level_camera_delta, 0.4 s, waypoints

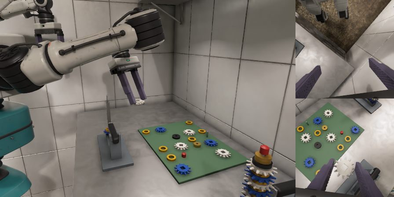R -40 209 694, 35 90 -25, -59 0 -81, 56. L -473 72 937, 0 100 0, -92 0 39, 128. Base. Camera 1272, 0 29 96, 100 1 0

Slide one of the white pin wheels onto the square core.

R370472555501510501496 L500500500500500500500 B500500500
